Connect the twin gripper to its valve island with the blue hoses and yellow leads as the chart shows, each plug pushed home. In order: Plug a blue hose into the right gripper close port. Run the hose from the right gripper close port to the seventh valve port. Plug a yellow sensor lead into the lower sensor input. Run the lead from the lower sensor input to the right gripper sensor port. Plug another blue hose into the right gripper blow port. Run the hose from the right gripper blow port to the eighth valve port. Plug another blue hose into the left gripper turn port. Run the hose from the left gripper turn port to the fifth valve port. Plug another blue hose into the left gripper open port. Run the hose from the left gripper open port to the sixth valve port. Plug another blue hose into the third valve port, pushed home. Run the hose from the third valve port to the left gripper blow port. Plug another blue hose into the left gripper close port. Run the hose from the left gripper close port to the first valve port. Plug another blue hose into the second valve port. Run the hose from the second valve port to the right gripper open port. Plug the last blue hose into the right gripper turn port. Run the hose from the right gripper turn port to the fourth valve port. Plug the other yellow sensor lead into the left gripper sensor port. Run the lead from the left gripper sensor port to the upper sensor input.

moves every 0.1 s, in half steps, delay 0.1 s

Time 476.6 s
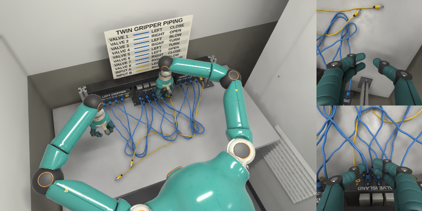C555 R510743434500600500407500463016t500483646i512516646m488516647e585691418 L440735371500600500417500444015t500517646i512484646m488485647e415688304

B497491557
B496489565
B496488569
B496488568
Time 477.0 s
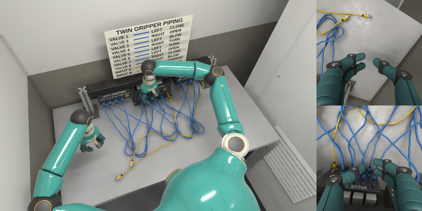C555 R489743426500600500415500447016t500483646i512516646m488516647e567691423 L432735352500600500428500430015t500517646i512484646m488485647e419688283

B496489564
B497491554
B498493542
B499496527
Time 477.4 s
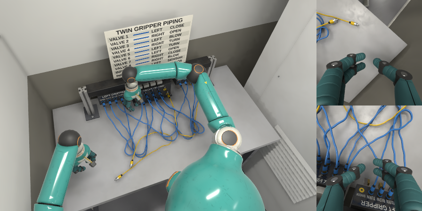C555 R471743415500600500426500433016t500483646i512516646m488516647e547691426 L428735332500600500442500419015t500517646i512484646m488485647e427688260

B499499511
hold
hold
hold
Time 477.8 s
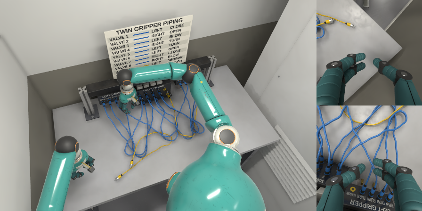C555 R467743412500600500428500430016t500483646i512516646m488516647e541691426 L427735328500600500444500417015t500517646i512484646m488485647e430688254

hold
hold
hold
R503502476500488500500
R504504450500472500500
